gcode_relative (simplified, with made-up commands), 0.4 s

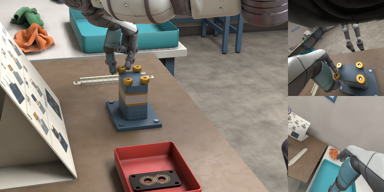R 545 -429 444, 0 0 -100, 100 0 0, 119, tips 21 -14 152, 30 130 154, 6 130 155. L 733 117 134, 0 0 -100, 77 64 0, 15, tips 19 -33 153, 23 -82 155, 9 -55 80. Camera 837 1342 585, -12 -91 -40, -99 13 1

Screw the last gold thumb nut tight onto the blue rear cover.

T1 G91 G1 X0.0 Y0.1 Z0.0
T2 G91 G1 X1.9 Y0.5 Z-0.7 A0.1 B-0.1 C29.7 S15.9
T2 M100 (thumb) 1.3 0.1 0.0
T2 M100 (index) 0.4 -0.9 0.1
T2 M100 (middle) 0.0 -0.3 5.2
